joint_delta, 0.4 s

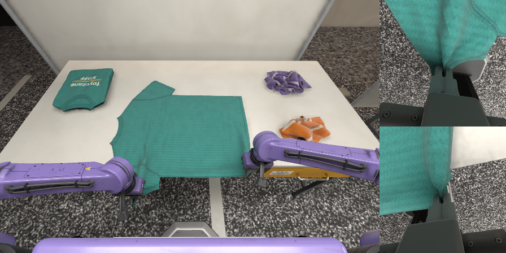R joints 84 68 67 127 -86 -82 87, 365 -242 819, -1 0 -100, -2 -100 0, 5. L joints 81 69 64 144 -95 -87 105, 275 198 831, 0 0 -100, -1 -100 0, 4. Torso joints 768. Base. Head 0 54. Camera 123 0 1474, 58 0 -81, 0 -100 0

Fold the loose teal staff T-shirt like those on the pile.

R513499503497527486496501 L516502507504527488499496 E500500
